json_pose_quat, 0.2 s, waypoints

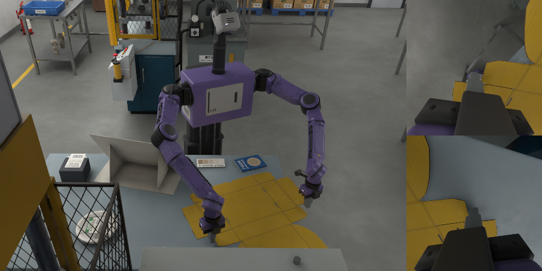R 610 -277 844, 0 0 -100, 1 -100 0, 0. L 603 216 845, -1 1 -100, 1 -100 -1, 0. Base. Camera 1502 -722 2047, -75 34 -56, 40 92 1
{"right": {"position": [0.610, -0.277, 0.844], "rotation": [0.002, -1.000, -0.005, 0.002], "gripper": 0.000}, "left": {"position": [0.603, 0.216, 0.845], "rotation": [0.003, -1.000, -0.007, 0.005], "gripper": 0.000}, "base": [0.000, 0.000, 0.000]}

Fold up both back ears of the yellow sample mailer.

{"right": {"position": [0.609, -0.277, 0.843], "rotation": [0.002, -1.000, -0.006, -0.001]}, "left": {"position": [0.602, 0.215, 0.843], "rotation": [0.004, -1.000, -0.008, 0.002]}, "base": [0.001, 0.000, -0.001]}
